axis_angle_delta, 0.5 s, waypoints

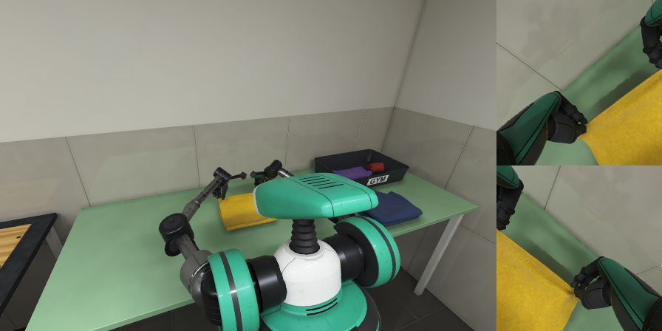R 715 -137 86, 5 1 -100, 100 6 5, 0, tips 14 47 122, 24 55 125, 4 56 126, -13 49 122, -28 51 110. L 721 67 89, 6 -1 -100, -100 7 -6, 0, tips 14 -39 125, 22 -51 126, 2 -49 126, -13 -47 122, -28 -49 109. Base. Camera -271 288 774, 84 -30 -45, -34 -94 1

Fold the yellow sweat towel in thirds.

right position: -0.5 -0.2 5.9; rotation: 0.03 -0.99 0.12 3.7; thumb: 0.5 2.6 -1.5; index: -0.5 -1.8 -0.8; middle: 0.1 -1.1 -0.6; ring: 0.0 0.1 0.0; little: 0.0 0.0 0.0
left position: -0.7 0.2 5.9; rotation: 0.06 -0.98 0.18 3.9; thumb: 0.6 -3.8 -2.0; index: -0.3 2.2 -1.0; middle: 0.4 1.2 -0.6; little: 0.0 0.0 0.0
base: 0.0 0.0 0.0
